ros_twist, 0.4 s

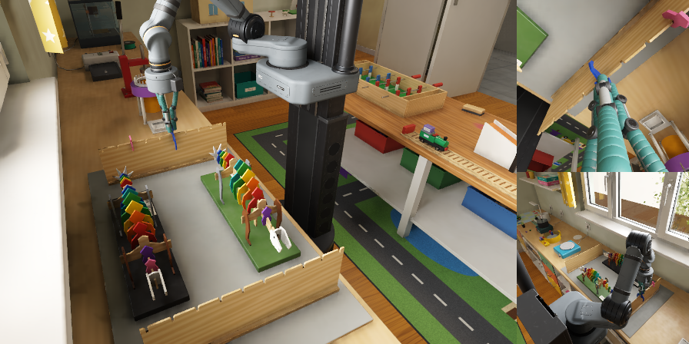R 505 -40 171, 0 0 -100, 100 -8 0, 8. Base. Camera 797 1035 710, -42 -71 -56, -86 51 0

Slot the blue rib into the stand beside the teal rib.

twist: {linear: {x: -0.001, y: 0.008, z: 0.117}, angular: {x: 0.00, y: 0.00, z: 0.02}}
gripper: {position: 0.000}
cmd_vel: {linear: {x: 0.000, y: 0.000}, angular: {z: 0.000}}
